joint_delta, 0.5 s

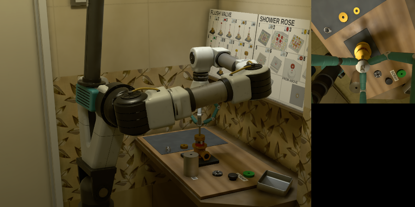R joints 105 18 -90 93 -81 93 -36, 484 58 143, 0 0 -100, 36 -93 0, 24, tips 0 -18 167, 15 9 167, -17 9 167. Torso joints 267. Camera -503 -1278 727, 49 83 -27, 86 -51 -2

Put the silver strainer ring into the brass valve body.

R466501480509466470505485t500505498i493497497m508496496
